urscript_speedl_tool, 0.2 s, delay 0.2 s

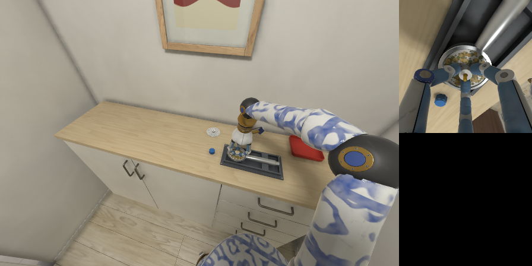R 185 551 441, 0 100 -1, -24 -1 -97, 19, tips 0 -17 147, 15 8 146, -16 9 147. Base. Camera 596, 0 69 72, 100 0 0

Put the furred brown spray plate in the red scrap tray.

speedl(in_tool([0.000, -0.001, -0.018, 0.00, 0.00, 0.00]), a=5)
rq_move(252)
set_thumb([0.000, -0.012, 0.007])
set_index([0.015, 0.009, 0.010])
set_middle([-0.014, 0.006, 0.010])
set_base([0.000, 0.000, 0.00])
